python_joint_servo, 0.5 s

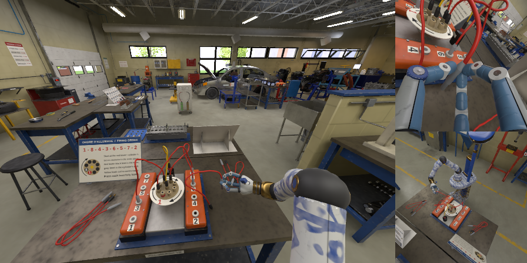R joints 10 39 0 108 86 80 -59, 549 168 199, 19 96 -18, 98 -19 5, 6, tips 0 -16 145, 7 5 142, -6 4 142. Torso joints 557. Base. Camera 29 173 752, 86 22 -46, 25 -97 0
arm.servo_j([0.170, 0.679, 0.004, 1.885, 1.493, 1.398, -1.032])
arm.gripper.move(0.006)
arm.move_thumb(0.000, -0.016, 0.145)
arm.move_index(0.007, 0.005, 0.142)
arm.move_middle(-0.006, 0.004, 0.142)
torso.move(0.557)
base.move(0.000, 0.000, 0.000)

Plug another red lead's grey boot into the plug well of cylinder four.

arm.servo_j([0.013, 0.648, 0.077, 2.047, 1.694, 1.252, -1.171])
arm.gripper.move(0.008)
arm.move_thumb(0.001, 0.010, 0.127)
arm.move_index(-0.001, -0.013, 0.132)
arm.move_middle(-0.006, -0.011, 0.137)
